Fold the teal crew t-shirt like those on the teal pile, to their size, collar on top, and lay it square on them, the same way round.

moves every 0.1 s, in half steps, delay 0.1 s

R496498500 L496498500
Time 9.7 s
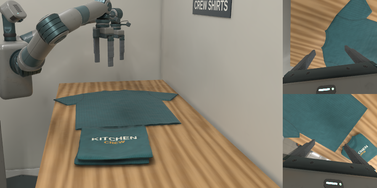C514 R453566669500600500556500417128e411519598 L458578793500600500556500417128e378524822

B497498496
B489493487
B477486475
B465479462
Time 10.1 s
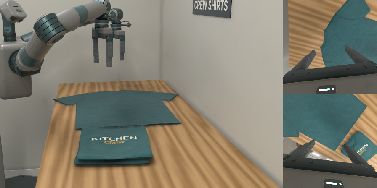C514 R451566664499600499554500416128e409519595 L459579788499600499554500416128e379524819

B456473451
B448469443
B444467438
B442467436
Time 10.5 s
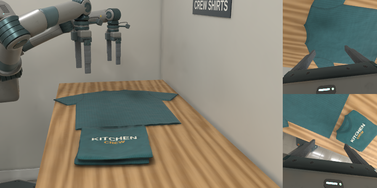C514 R432566624500600500541500409128e383519565 L457578745500600500541500409128e383524792

B444468437
B448470441
B454473448
B463477458
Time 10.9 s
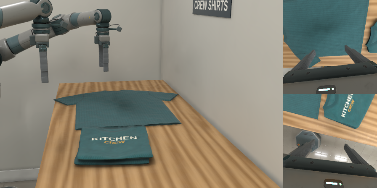C514 R402566581500600501525501403128e343519532 L448578697500600500525500403128e383524755

B474483470
B486491483
hold
hold
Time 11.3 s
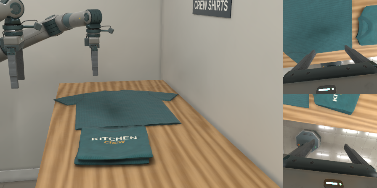C514 R386566564500600501518501402128e320518517 L441578676500600501518501402128e380525735

hold
hold
hold
hold
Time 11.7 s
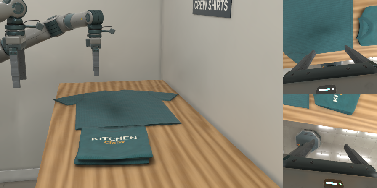C514 R387566566500600500518500402128e320519517 L442579677500600500518500402128e380524735

hold
hold
hold
hold
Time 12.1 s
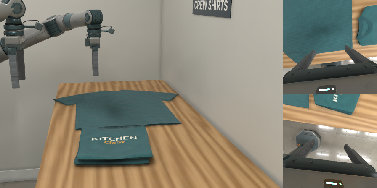C514 R387566565500600500518500402128e320519517 L442578677500600500518500402128e380524735

hold
hold
R496490502e503492501 L496490502e502496495
R497476504e503478501 L497476504e502482495
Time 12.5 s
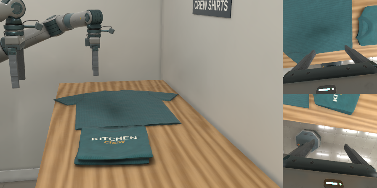C514 R387566565500600500518500402128e320519517 L441578677500600500518500402128e380524735

R496458502e504460503 L497458504e502464495
R496440502e504444503 L496440502e500450491
R496428502e503436505 L496428502e501442488
R498430501e503436505 L496430502e501442488
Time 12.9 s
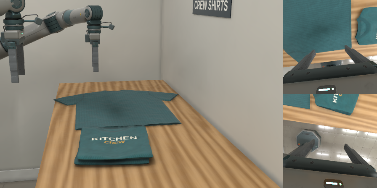C514 R387560565500600500518500402128e320514517 L441572677500600500518500402128e380520735

R498438501e504440503 L498438501e502446492
R498440501e504442500 L498442501e503446494
R496440502e504440500 L498440501e503444494
R497436504e504438500 L496436502e502442495
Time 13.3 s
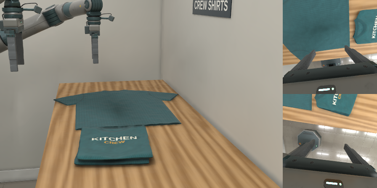C514 R387550565500600500518500402128e320505517 L442563677500600500518500402128e380511734

R496436502e503438501 L496436502e502442495
R496438502e504440500 L496438502e502442495
R496446502e505444497 L496448502e503446496
R496460502e505458497 L496462502e504458498
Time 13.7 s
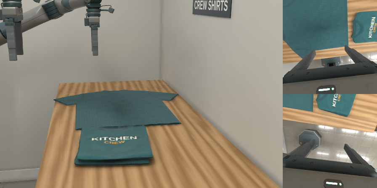C514 R387541565500600500518500402128e320495517 L442553677500600500518500402128e380501735

hold
hold
hold
hold
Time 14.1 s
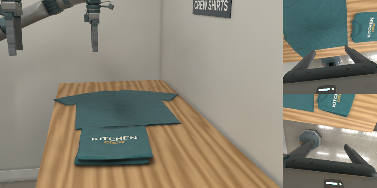C514 R387538565500600500518500402128e320490517 L442550677500600500518500402128e380496735

E501500
E516496
E545489
E578481
E603476
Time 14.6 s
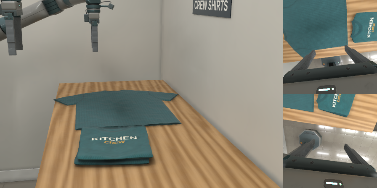C514 R387537565500600500518500402128e320490517 L441550677500600500518500402128e380496735

E609474
E594478
R498498502 E562485
hold
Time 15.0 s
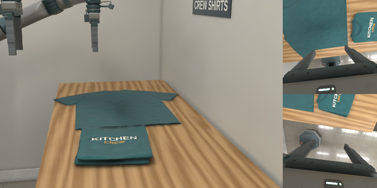C514 R387537565500600500518500402128e320490517 L442550677500600500518500402128e380496735

hold
hold
hold
hold
hold
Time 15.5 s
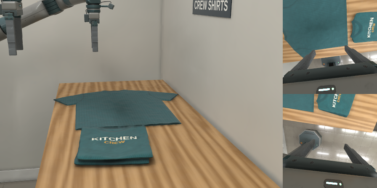C514 R387538565500600500518500402128e320490517 L442550677500600500518500402128e380496735

R508506523500500498496 L480502522500500498496
R520514544501500494491 L462506545500500496491
R532524565501500492500 L444510567501500494500
R539530580501500488486 L434514580501500494495
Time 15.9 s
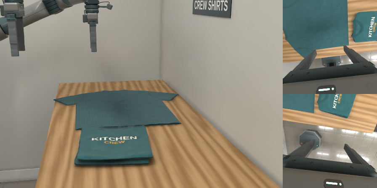C514 R389539568501600500518500402128e321489518 L439550680501600501518501402119e379495739

R542538586503500488500 L428520588501500494500
R546544589503500486480 L424526589501500494494
R550552591503500486500 L419532591501500494500
R552556595503500484493 L417538595501500492493e451504624
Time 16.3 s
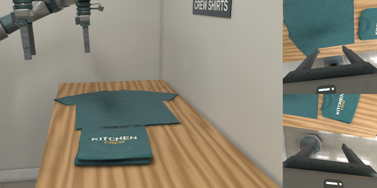C514 R396545581507600501518500402108e327483523 L429554693505600501518500402108e375494758

R551564599504500482500 L415546599501500492500e447508622
R551568601506498482492 L412552602501500492492e441512619
R551574599506498482500 L413558600501500492500
R553580597506498482493 L413564598503500492493
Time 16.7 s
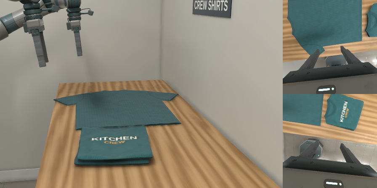C514 R404555595515599502518499402093e336476530 L416561708510599502518500402093e367494777

R552586595506500480500 L417570595503500492500
R550592593506500480492 L419576593503500490492
R546596589506500480500e598500567 L422580589501500490500
R545598584504498480493e607524558 L424584583501500490493
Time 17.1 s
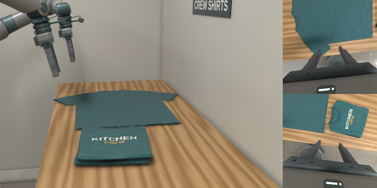C514 R412568609524597504518499402078e349472540 L404572722515599503518500402078e357499794

R541598576504498480500e613554542 L429586578501498490500
R540600570506498480493e609566540 L433588570503498490493
R538600564506500480500e606582532 L438588565503500490500
R535600557506500480493e599586533 L443588557503500492493
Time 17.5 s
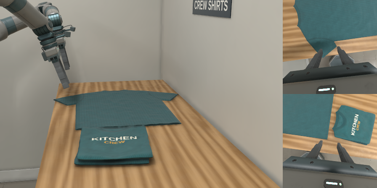C514 R419584621533594505518499402064e365477549 L394585734521598504519500402064e347507808

R530598551506500482500e591584532 L447586551501500492500
R528594547506500482493e585580538 L453586548501500492493
R522594540505500484500e577578539 L458588540501500492500
R519594534503500486495e571580537 L463590535503500492495
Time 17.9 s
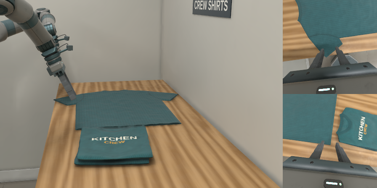C514 R424599629541591507518499402050e379489554 L386599742525597504518500402050e340516816

R516592528503500488500 L467590529503500494500
R514588523503500490495 L472588526503500494495
R512582519503500490500 L476582520e486554517
R509572515503498490500 L478574516500500496500e487548515
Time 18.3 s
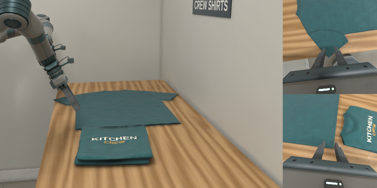C514 R427613633546588508518500402040e389501559 L382613747529596505518500402040e336526821

R505550509 L485552511500500496500
R502528504
R500510502500500498500
hold
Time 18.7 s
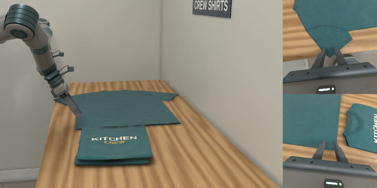C514 R428621635549587509519500402040e394510562 L380621749530595506518500402040e334532822

hold
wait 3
R496498498
R496496498 L498496498
hold
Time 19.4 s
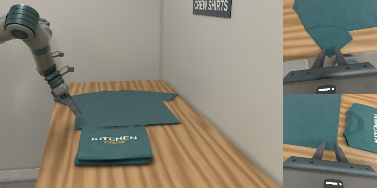C514 R428621635549587509518500402040e395510562 L379621749530595506518500402040e334533822

hold
L498498500
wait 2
R498470498
R496442498
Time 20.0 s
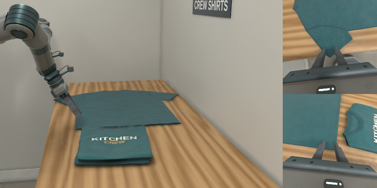C514 R428621635549587509519500402040e394510562 L379621749530595506518500402040e334532822

R494408497
R492390497e455418484
R492386499e453418486
R494396499
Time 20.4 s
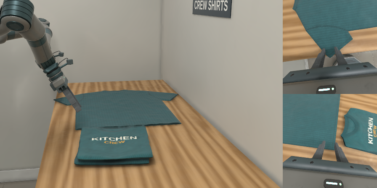C514 R428610634549586509519500402040e390501560 L379621749530595506518500402040e334532822

R496426500
hold
hold
hold
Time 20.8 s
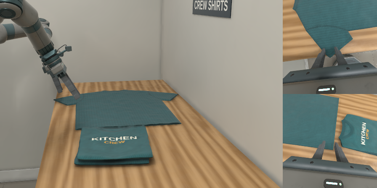C514 R427597635549586509519500402040e384492558 L379621749530595506518500402040e334532822

hold
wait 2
R498498498502502500500
R499498494
R499496490504506502500
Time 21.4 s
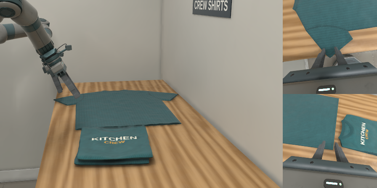C514 R427597634549587509518500402040e384491558 L379621749530595506518500402040e334532822

R498496482504508502500e491496491
R496494476506514505500e487492489
R497494470508518505500e481488484
R495494463509522507500e478488480
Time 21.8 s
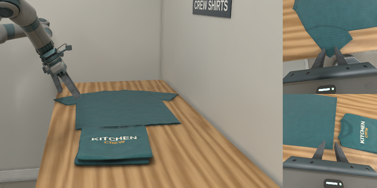C514 R427597632549587509515502401040e382491556 L379621749530595506518500402040e334532822

R496494457511524507500e472488473
R494490453513528509500e468486471
R493490447515532509500e463486466
R491488445517536510500e459486464
